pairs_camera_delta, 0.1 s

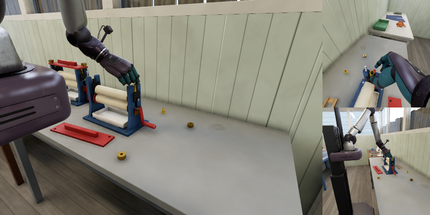R -117 -101 676, 26 60 76, 86 22 -47, 17, tips 15 24 124, 16 70 125, 6 43 73, -10 41 64, -22 40 58. Base. Camera 397, 2 -92 -40

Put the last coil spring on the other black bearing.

position x=-11 y=-39 z=-29 rotation rx=-3.5 ry=-3.4 rz=-1.1 grip=+4 thumb thumb_x=+0 thumb_y=-3 thumb_z=+0 index index_x=+0 index_y=+2 index_z=+0 middle middle_x=+0 middle_y=+0 middle_z=+1 ring ring_x=+0 ring_y=+0 ring_z=+1 little little_x=+0 little_y=+0 little_z=+1 | base forward=+0 left=+0 turn_left=+0.0
